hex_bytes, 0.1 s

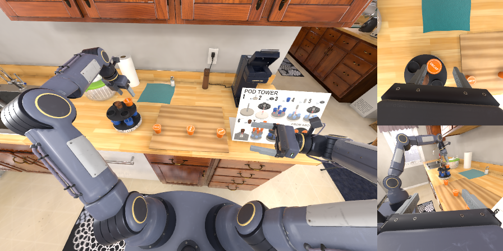R 244 384 266, -93 18 33, 35 7 93, 110. L -343 427 579, 9 95 29, 97 -2 -23, 66. Base. Camera 1547, 0 77 63, 100 0 0

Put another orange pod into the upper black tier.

8008008008008008000007FE9267FA7EF80D84066E800800800
